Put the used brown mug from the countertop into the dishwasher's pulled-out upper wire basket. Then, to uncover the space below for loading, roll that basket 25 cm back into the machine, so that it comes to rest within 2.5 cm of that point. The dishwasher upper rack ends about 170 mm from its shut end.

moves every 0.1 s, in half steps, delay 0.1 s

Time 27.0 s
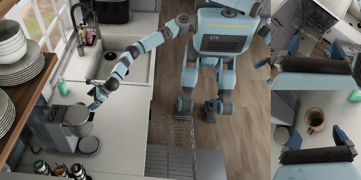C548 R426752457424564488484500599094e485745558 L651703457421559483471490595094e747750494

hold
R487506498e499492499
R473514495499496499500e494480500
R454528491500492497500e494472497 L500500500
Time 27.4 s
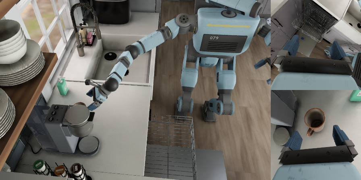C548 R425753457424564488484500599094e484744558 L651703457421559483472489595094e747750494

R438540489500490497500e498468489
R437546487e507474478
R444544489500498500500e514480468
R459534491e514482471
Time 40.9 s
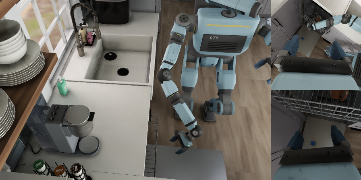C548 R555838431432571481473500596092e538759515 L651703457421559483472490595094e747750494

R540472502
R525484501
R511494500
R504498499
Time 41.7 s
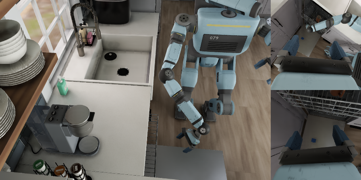C548 R563832431432571481473500596094e541756513 L651703457421559483472490595094e747750494

hold
hold
hold
hold
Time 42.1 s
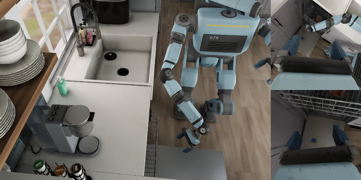C548 R563832431432571481473500596094e541756513 L651703457421559483472490595094e747750494

done
